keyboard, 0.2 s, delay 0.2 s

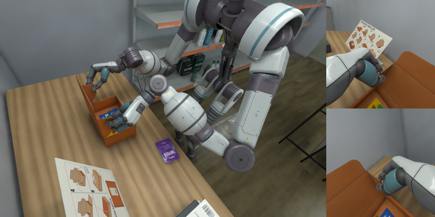R -266 599 650, -33 63 -71, -91 0 42, 0, tips 24 48 152, 29 71 155, 5 65 154. L -134 600 450, -77 64 -2, -3 -1 100, 0, tips 24 -47 152, 29 -70 156, 5 -64 153. Base. Camera 1562, 10 73 68, 99 -14 0

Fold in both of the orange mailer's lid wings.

R> a4 w3 q1 index 1 1 0 L> d1 s5 e2
